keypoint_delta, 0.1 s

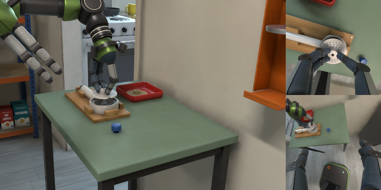R -202 165 663, 49 77 42, 53 13 -84, 126, tips 0 -75 146, 12 74 147, -12 74 147. L -105 325 965, -1 100 2, 66 2 -75, 14, tips 0 17 144, 12 -15 146, -12 -14 145. Base. Camera 1256, 1 33 94, 100 -3 0

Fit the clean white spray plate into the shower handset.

R500500500500500500500500500 L500502501491499508510500487t500487495i500512495m500511496
